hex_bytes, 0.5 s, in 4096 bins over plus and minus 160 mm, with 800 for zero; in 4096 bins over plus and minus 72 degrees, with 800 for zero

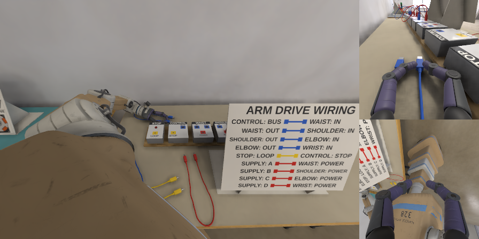R 416 245 -124, -39 91 15, 8 19 -98, 28, tips 0 -23 146, 0 22 146. L -81 502 518, 94 24 -25, -24 -7 -97, 9, tips 0 15 143, 0 -11 143. Base. Head 50 44. Camera 1339, 0 69 72, 100 0 0

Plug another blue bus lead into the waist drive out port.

7FC801800800800800C67800800800800800800B4376097A7947827A8FFF800800800800800800800800800800800
